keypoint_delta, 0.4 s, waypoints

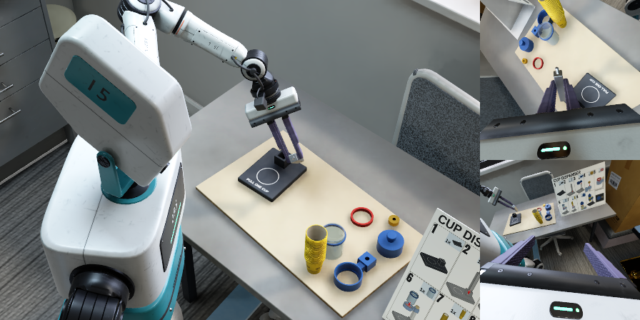R -83 1227 669, 56 63 54, 46 31 -83, 128. L 101 1436 1375, 37 88 -31, -93 35 -12, 19. Base. Camera 1590, -2 73 69, 100 2 0

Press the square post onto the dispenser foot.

L474502565547454450508472460 B500500500
